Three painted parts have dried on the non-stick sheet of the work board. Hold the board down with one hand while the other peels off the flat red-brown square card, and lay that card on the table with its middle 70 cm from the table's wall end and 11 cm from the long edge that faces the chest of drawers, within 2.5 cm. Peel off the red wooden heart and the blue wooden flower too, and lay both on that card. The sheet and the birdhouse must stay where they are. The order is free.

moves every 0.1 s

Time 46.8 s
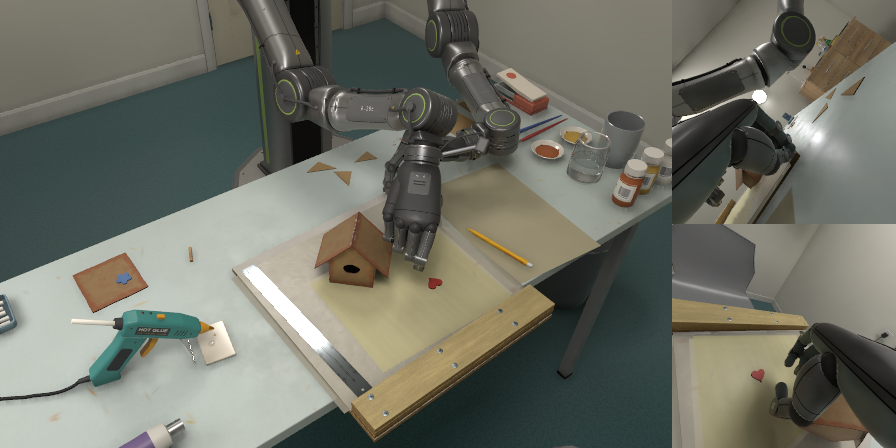C543 R538692434498599489478489403016t521532628i520580630m507552588r488548578l475546571e485664528 L531700493442570458577564501000t517443644i528437650m508436651r488451574l474453567e569663592

R519526487510503506500
R515522489509503505500
R511517491507503504500
R506511494
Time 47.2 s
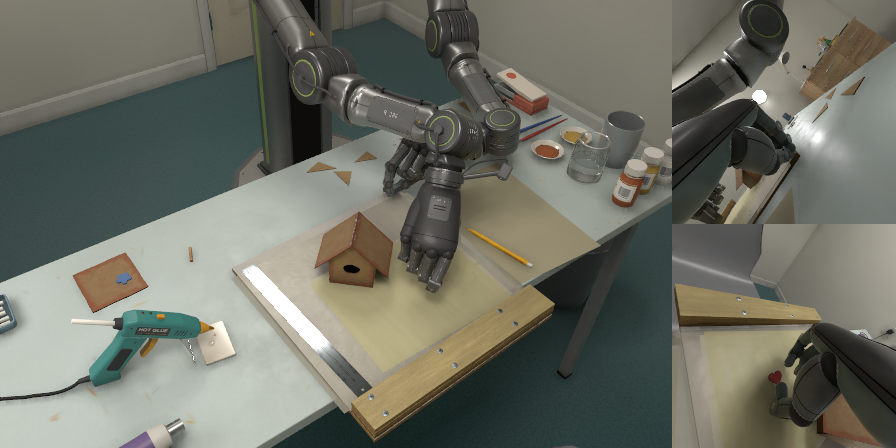C543 R543699431492600500476498403016t521532628i520580630m507552588r488548578l475546571e495651523 L531700493442570459577564501000t517443644i528437650m508436651r488451574l474453567e569663592

R502505497502501501500
hold
hold
hold
hold
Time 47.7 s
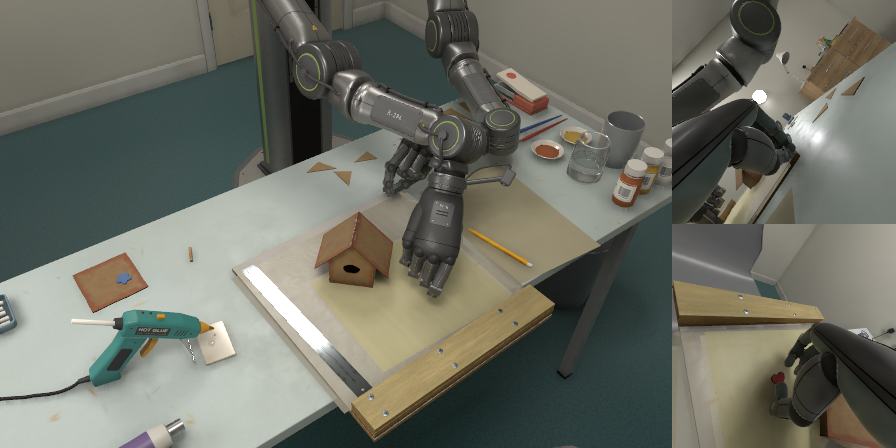C543 R543700431491600501475499403016t521532628i520580630m507552588r488548578l475546571e497647522 L531700493442570459577564501000t517443644i528437650m508436651r488451574l474453567e569663592

hold
hold
R499499501
hold
hold
R499499502
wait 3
R499502502500502500500
